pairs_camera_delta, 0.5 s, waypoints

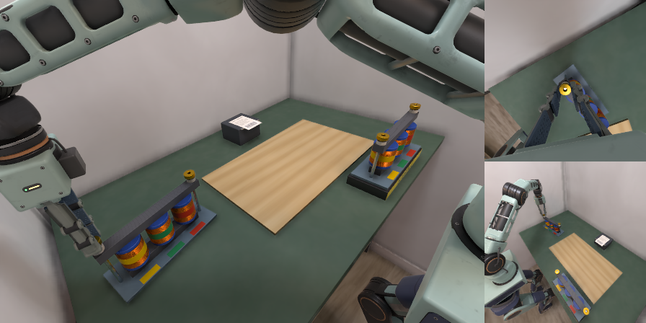R -272 135 409, 9 82 57, -50 -45 73, 25. Base. Camera 1276, -9 -82 -57

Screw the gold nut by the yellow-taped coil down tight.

position x=-1 y=+0 z=+0 rotation rx=+5.5 ry=+48.6 rz=+33.9 grip=-8 | base forward=+0 left=+0 turn_left=+0.0
